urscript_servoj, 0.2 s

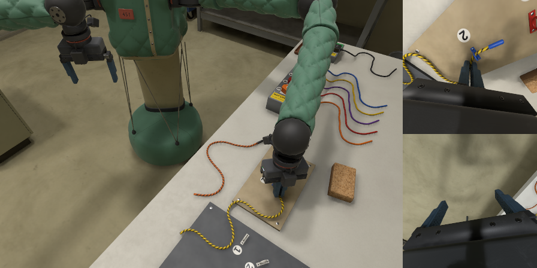R joints 103 36 -86 116 -75 96 -99, 640 -49 1035, 0 0 -100, 0 100 0, 110. L joints 104 52 -117 80 96 -69 32, 925 484 826, 16 2 -99, -10 99 0, 5. Torso joints 527. Camera 1288 273 1502, -66 -1 -75, 2 100 -3
servoj([1.8059, 0.6370, -1.4946, 2.0265, -1.3126, 1.6784, -1.7312]) # right
rq_move(0) # right
servoj([1.8204, 0.9048, -2.0353, 1.3931, 1.6756, -1.1959, 0.5600]) # left
rq_move(243) # left
set_torso([0.527])

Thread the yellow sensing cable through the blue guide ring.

servoj([1.8052, 0.6369, -1.4952, 2.0267, -1.3135, 1.6779, -1.7312]) # right
servoj([1.8264, 0.9189, -2.0397, 1.4098, 1.6766, -1.1938, 0.5681]) # left
rq_move(255) # left
